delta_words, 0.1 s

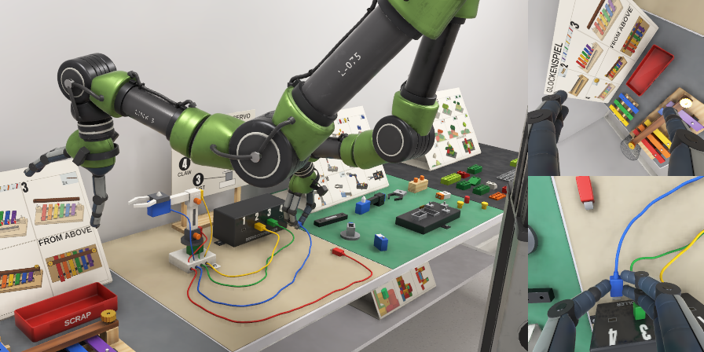R 125 645 1544, -7 100 -2, -71 -7 -70, 12, tips 0 -14 144, 12 15 147, -12 14 147. L -345 406 1051, -52 82 24, 79 57 -22, 126, tips 0 75 145, 12 -74 147, -12 -74 147. Base. Camera 706, 2 32 95, 100 -5 0

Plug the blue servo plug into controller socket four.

R left 13 down 6 away 33 ccw 1 tipleft 1 close 12t500523489i500481491m500479491 L right 0 B500500500
